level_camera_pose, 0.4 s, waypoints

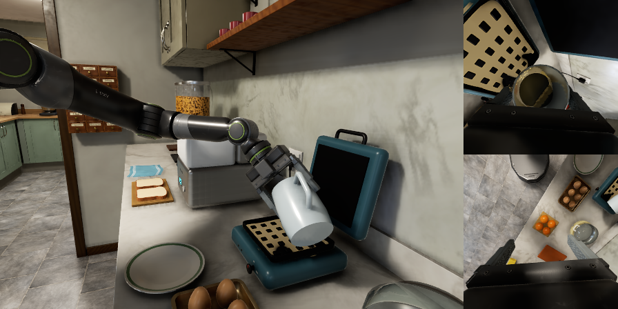R -46 -76 102, -1 100 0, 51 0 86, 110. L 151 234 551, 59 67 -44, 64 -73 -25, 95. Camera 405, 0 23 97, 100 -2 0
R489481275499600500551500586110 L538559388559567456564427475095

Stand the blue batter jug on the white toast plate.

R488481276500600500551500586110 L537563390562554444560421491085
